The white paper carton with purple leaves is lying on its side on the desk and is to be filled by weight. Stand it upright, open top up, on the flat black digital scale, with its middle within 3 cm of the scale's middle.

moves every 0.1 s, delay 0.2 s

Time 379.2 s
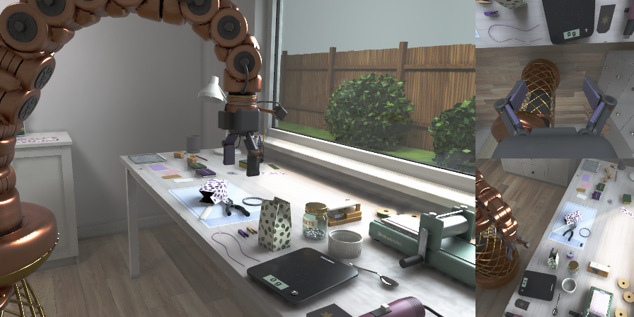C513 R497553447500600500546500411096e444464444

hold
R500500506
R498501516
R496501527501499499500
R494502536501497499500
R493503543502495498500
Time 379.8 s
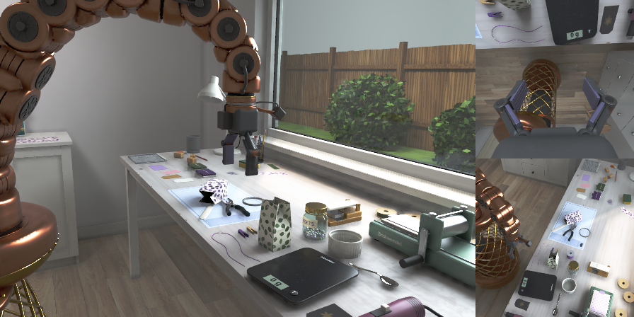C513 R497553452500600500546500411096e444464446

R492505550504492497500
R491504553505491496500
R492504555506490496500
R492504555506489496500
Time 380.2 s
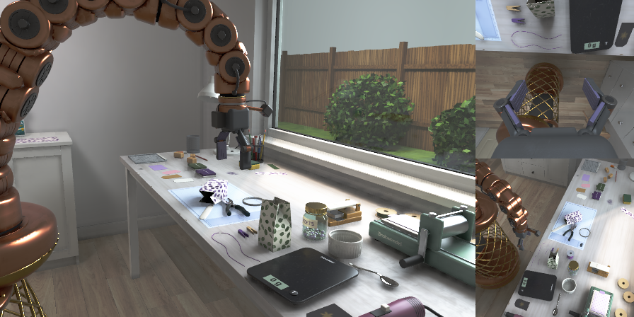C513 R493555474504600505555502416096e439463459

R491504554506489496500
R492504554506489495500
R492504554507489495500
R491505555506489496500
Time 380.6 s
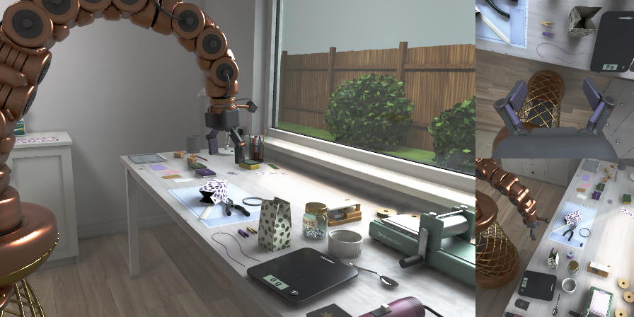C513 R489556497509599514567504426096e435464469

R491505555506490495500
R492506555506490495500
R492506554507489495500
R493507554507489495500
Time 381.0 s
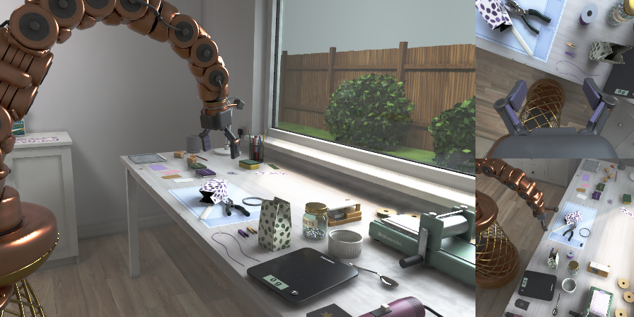C513 R484558520512597523578505438096e432466479

R492509553506489496500
R492511554506489496500
R493512554507489495500
R492514553507489495500
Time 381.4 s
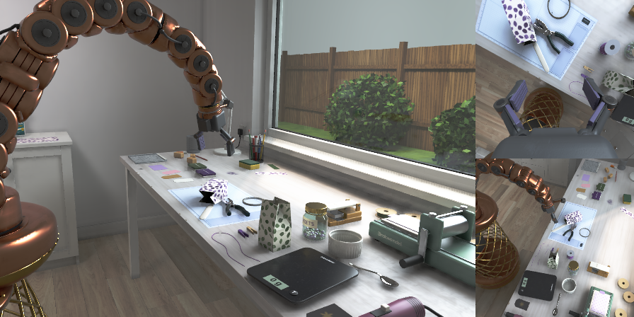C513 R480562542513594533587505451096e432471490

R492517551506489495500
R494520551506490495500
R495522549506491495500
R496527543505492496500
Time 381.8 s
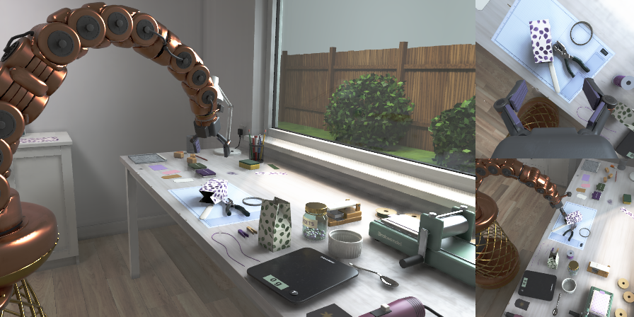C513 R476569565513590542594502466096e433479502

R496529537504494497500
R498529529503497498500
R499528521
R501524513502500499500
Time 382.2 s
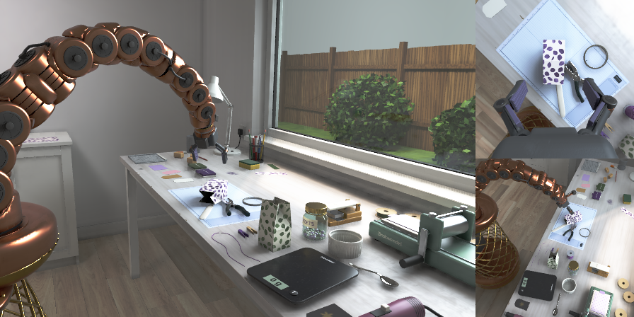C513 R474579579512588547597501474096e434488511

R501521508
R502514503
hold
R501501500
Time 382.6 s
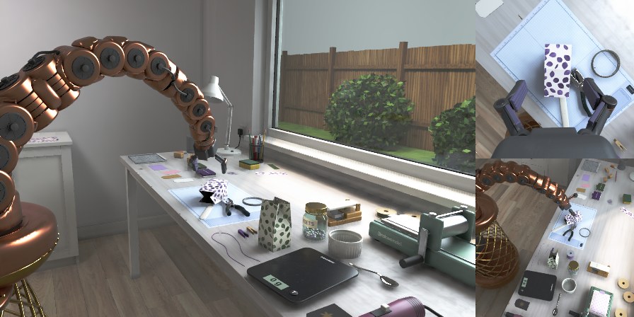C513 R474589585512587548597501475096e436498517

R500500500
hold
R500501501
R502507504500501500500
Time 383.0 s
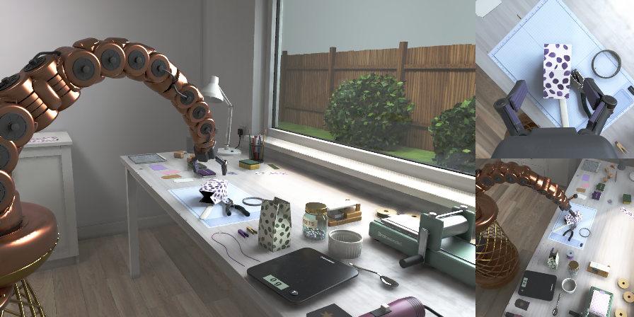C513 R474589585512587548597500475096e436498517

R504514508500502500500
R506522513500503500500
R506527515500504500500
R507530516500504499500
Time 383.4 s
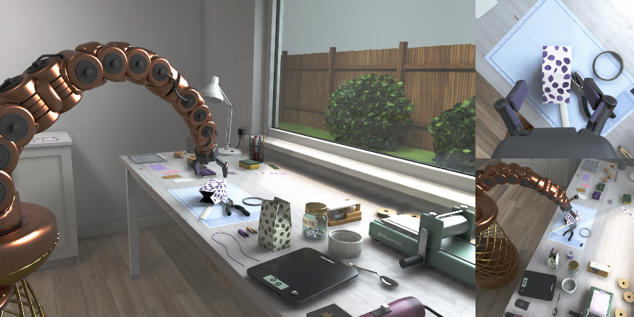C513 R475593588513587548596500473096e436501519

R507527516501503499500
R506525513
R504521510
R504514508
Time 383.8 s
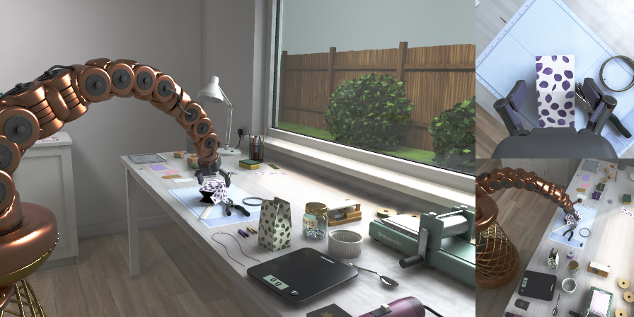C513 R478606595515587547595500468096e438515528

R502512506
hold
R500502501
hold
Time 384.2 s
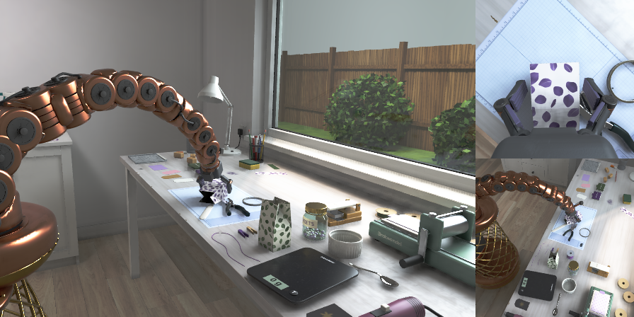C513 R479611598516587547595500468096e438520530

R500500500500500500462
hold
R500500499
hold
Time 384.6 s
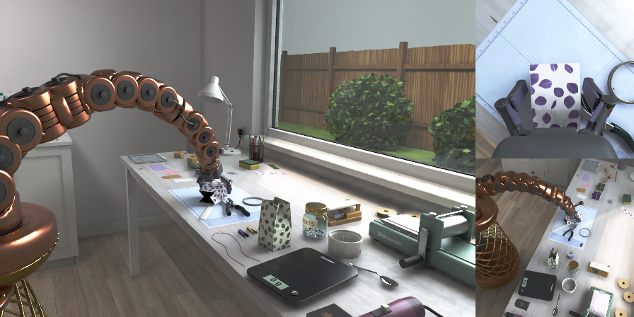C513 R479611598516586548595500468093e438521530

hold
hold
hold
hold
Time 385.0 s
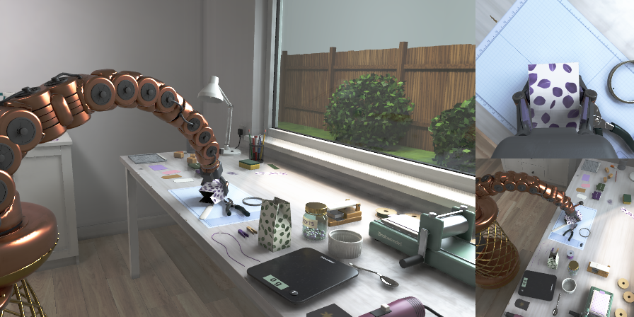C513 R479611598516586548595500468063e438520530

hold
R500500500500500500495
hold
hold
hold
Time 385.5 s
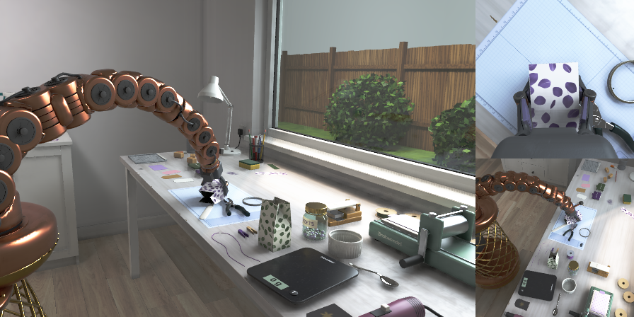C513 R479611598516586548595500468062e438520530

hold
R500490500
R500478500
R501466498
R502460496499499500500
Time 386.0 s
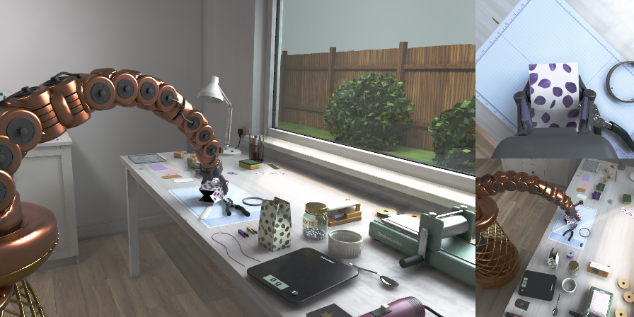C513 R479608598516586548595500468061e438519530

R504453490498498498500
R506448485496495497500
R508451477494492495500
R511456472492489492500
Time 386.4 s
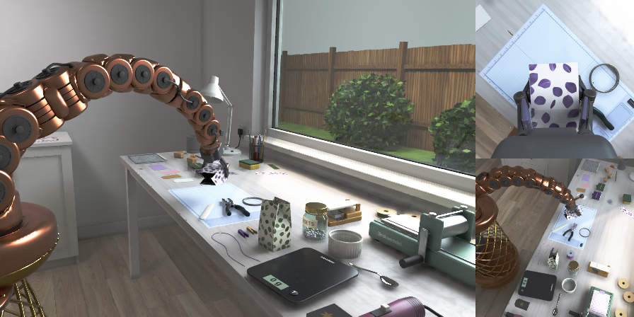C513 R480588594517587546596496472061e436503525

R511463468490487490500
R512472467489487490500
R514477466489487489500
R514482464489487489500
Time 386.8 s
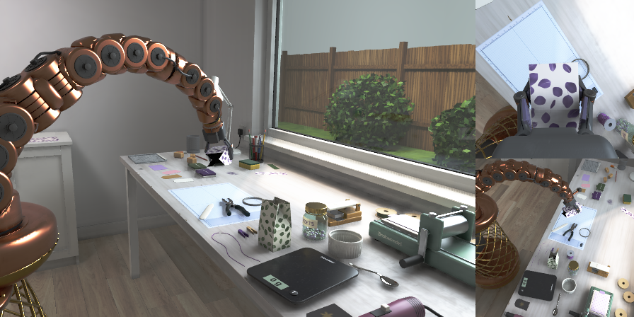C513 R484572582522589539598480490061e434489517

R514487462489486490500
R514490460489486490500
R514492460489487489500
R514495460489487489500
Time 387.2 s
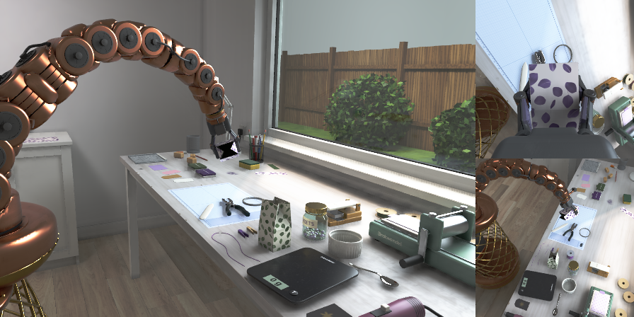C513 R491566566529590532593465513061e433482509

R514497459489486489500
R515498459490486489500
R515499460490487489500
R514501460489487490500
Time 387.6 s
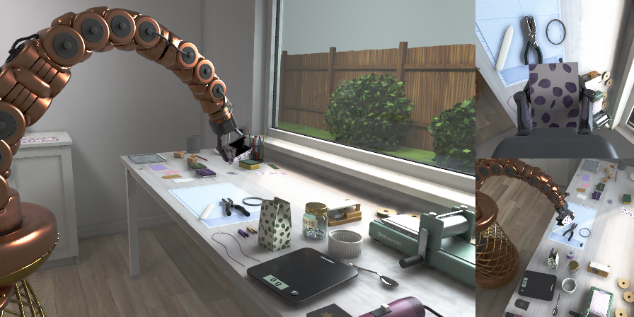C513 R497564549539588526581454536061e433477500

R514498460489487489500
R514499460489487489500
R514499460490487489500
R514501460490487490500
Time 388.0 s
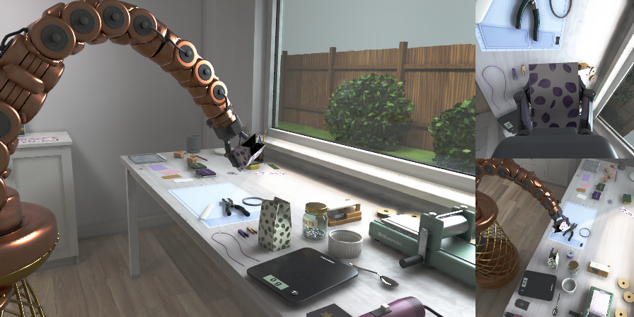C513 R504564532549585522564448557061e433475491

R513500460490487490500
R514499460490487489500
R513499460490487489500
R514499460490487489500
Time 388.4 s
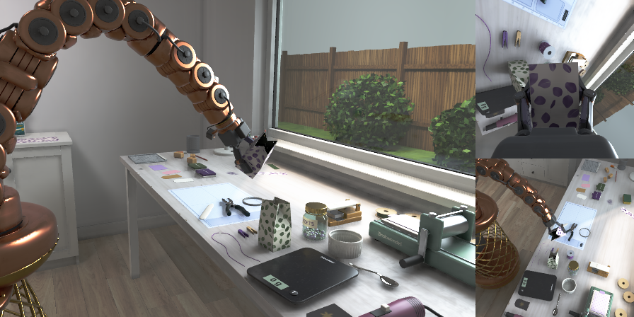C513 R510564516558579521542449575061e434475481

R514500460490487489500
R513501460490487490500
R514499460490487490500
R514499460490487489500
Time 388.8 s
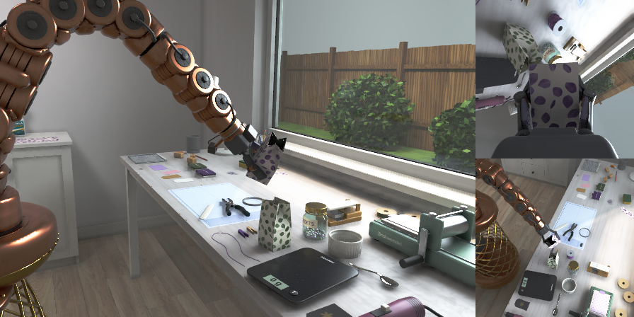C513 R516564501565573522522455587061e435475474

R513500460490487489500e506506473
R513500460490487489500e507506471
R515498460491487489500e509507472
R514500461491486489500
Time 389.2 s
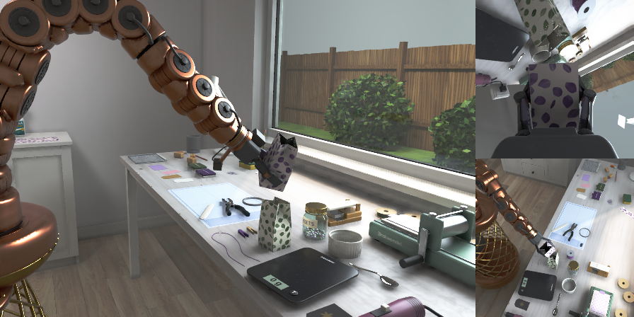C513 R523564482572565526495468595061e439477460

R513505461490486489500
R512511461490487489500
R512521463491487489500e518529479
R511530465492487490500
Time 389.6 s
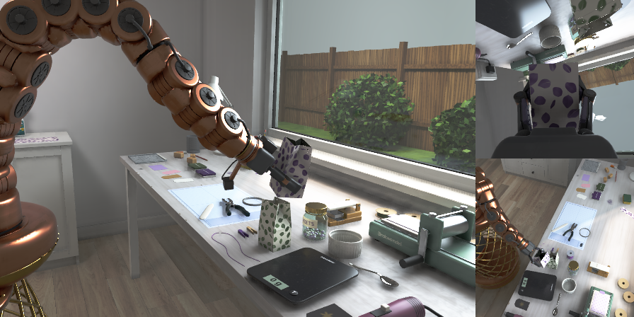C513 R529565466576557532472485595061e444483451

R510540470493489491500
R508547477495492493500
R506548485498496496500
R502545490499499498500e517540486
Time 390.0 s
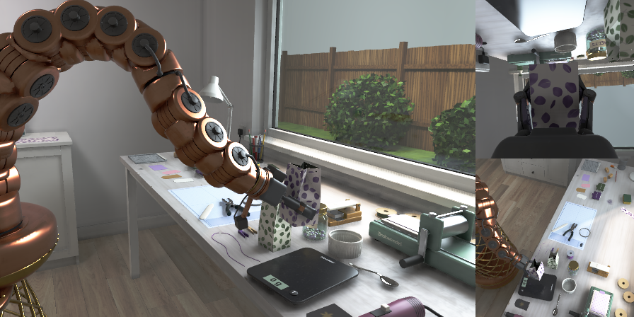C513 R534581454577551539456499590061e454500442

R501539496e513532491
R500534498
R500526499
R499519499
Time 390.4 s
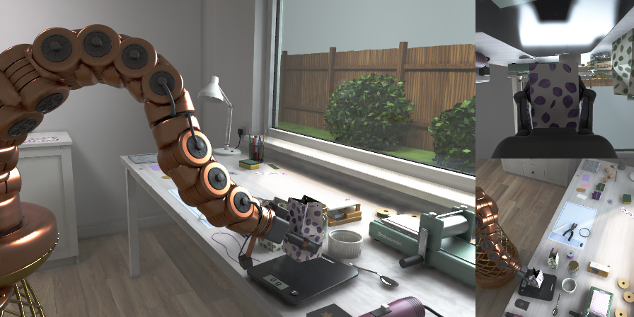C513 R535598452577550539454500589061e460514438

R499511500
hold
hold
hold
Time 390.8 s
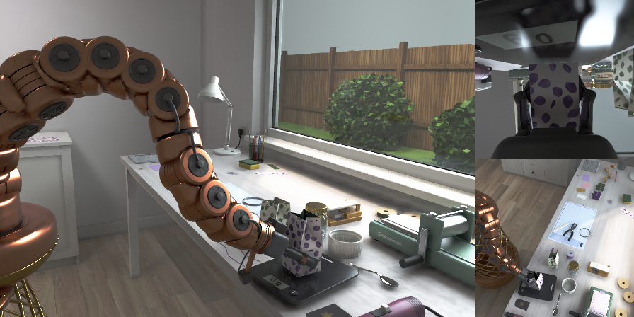C513 R535603451577550539455500589061e461518438

hold
R500502500
R500503500
R500504500
R500504500
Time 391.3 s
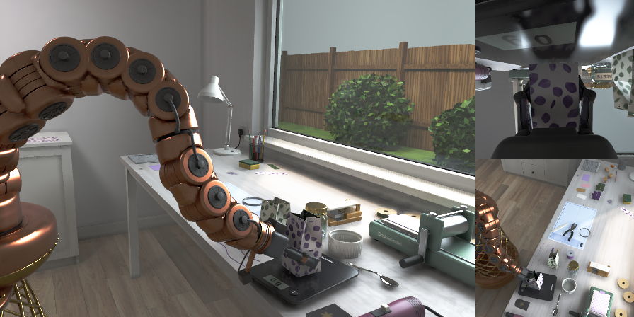C513 R535604451577550539455500589061e461519438

R500505500
R500504500
R500504500
R500500500500500500500
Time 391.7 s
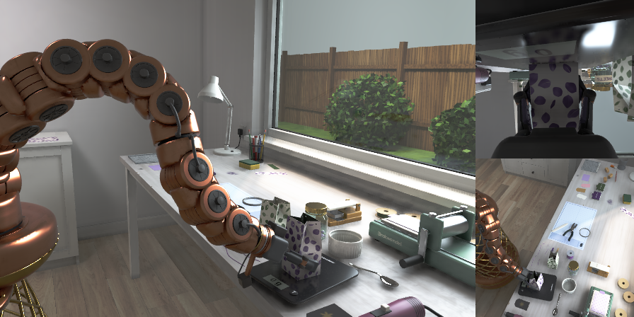C513 R535606451577550539455500589061e462520438

hold
hold
hold
hold
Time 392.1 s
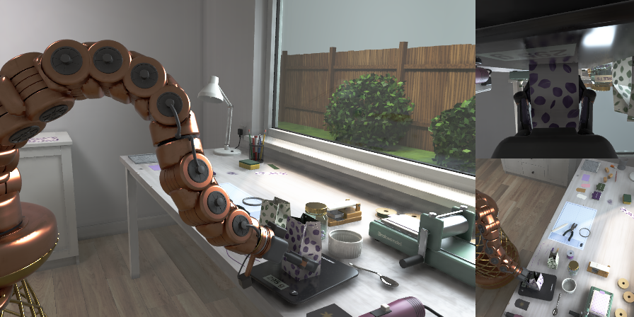C513 R535606451577550539455500589061e462521438

hold
R500500500500500500534
R499499499
R494496497
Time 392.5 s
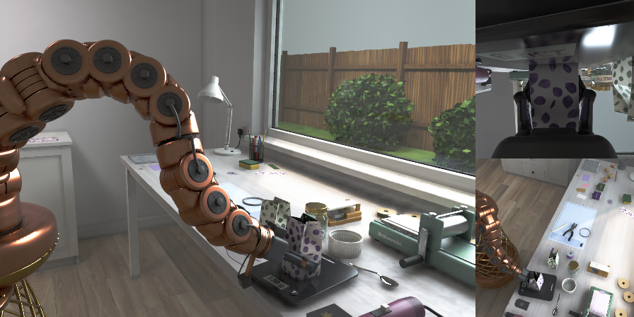C513 R535606451577550539455500589061e462521438

R487491494
R479486490
R475482488
R474479488
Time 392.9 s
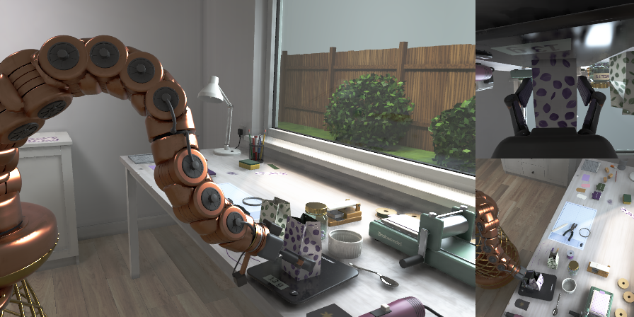C513 R529602449578550539455500589088e459517438

R474476488e483478497
R478477490e484477495
R482479491
R487482495
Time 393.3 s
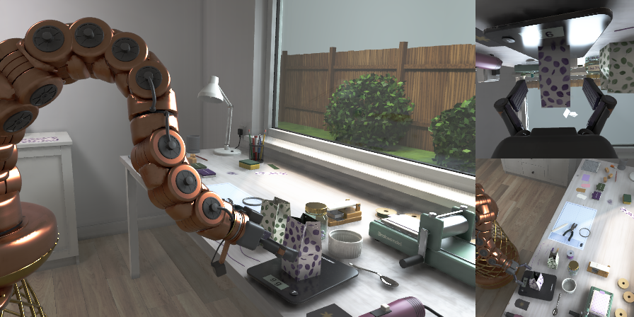C513 R520594444578550539455500589096e453510438

R491486496
R495491498
R498497499
hold
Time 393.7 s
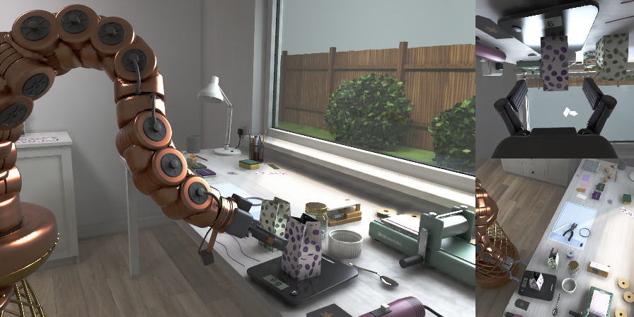C513 R515587441578550539455500589096e448503437

hold
hold
hold
hold
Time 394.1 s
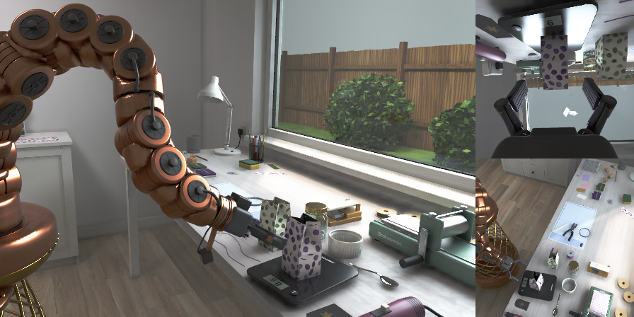C513 R515586441577550539455500589096e447502437

hold
hold
hold
hold
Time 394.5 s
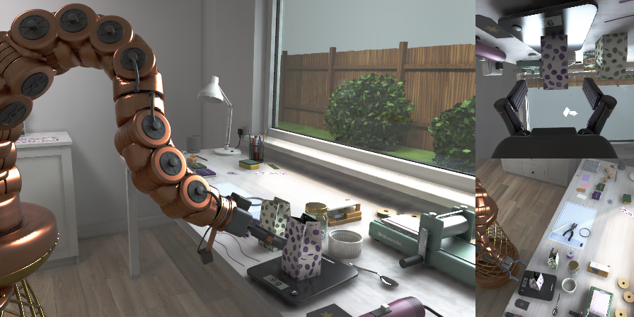C513 R515586441577550539455500589096e447502437

hold
hold
hold
hold
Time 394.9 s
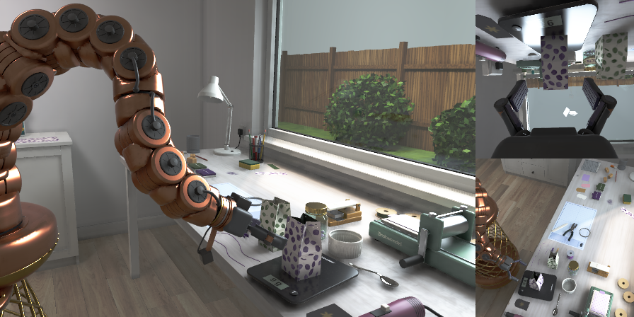C513 R515586441577550539455500589096e447502437

done
